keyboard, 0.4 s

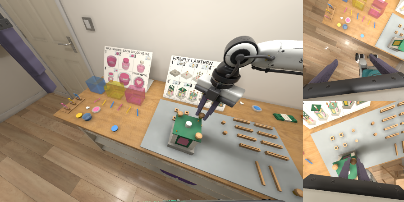R 219 354 262, 0 100 0, 68 0 -74, 24. L -300 139 169, 0 100 0, 98 0 22, 128. Base. Camera 543, 0 72 70, 100 0 0

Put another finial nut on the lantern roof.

R> a3 f6 s3 x10
